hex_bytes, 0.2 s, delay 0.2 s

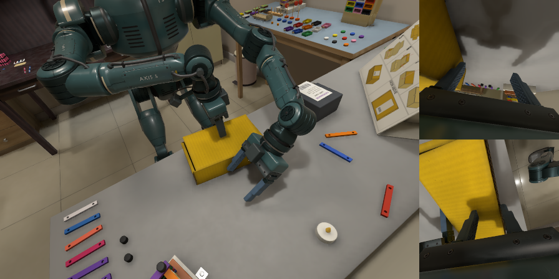R -28 400 432, 11 99 6, -34 -2 94, 44. L 17 458 280, -64 73 -25, 36 -1 -93, 89. Base. Camera 1198, -10 72 69, 99 14 0

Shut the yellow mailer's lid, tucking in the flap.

8067F286A7DC8068029838008008008008008002FC800800800
